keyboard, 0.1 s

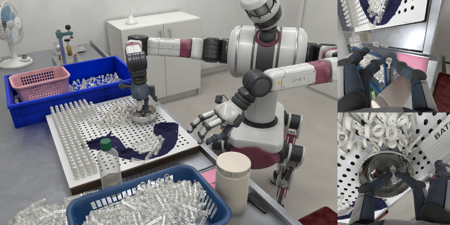R -125 619 1158, 4 99 14, 27 -14 95, 4, tips 0 -12 144, 23 92 138, 0 9 145, -23 92 138. L 105 560 840, -63 77 -14, 72 64 26, 12, tips 0 4 141, 23 -62 147, 0 -26 148, -23 -40 147. Camera 676, -2 48 88, 100 4 0

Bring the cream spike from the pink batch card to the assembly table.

R> e3 x4 ring 0 -1 0 L> x12
